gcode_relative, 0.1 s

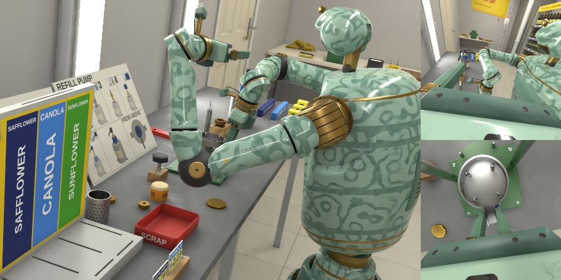R 432 7 110, 23 3 -97, 14 -99 1, 22. L 423 155 418, -10 -99 -7, -99 10 -4, 110. Base. Camera -173 1468 639, 40 -86 -32, -88 -46 15

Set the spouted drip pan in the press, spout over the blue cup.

T1 G91 G1 X10.8 Y1.2 Z-2.3 A0.2 B-0.1 C-0.3 S12.4
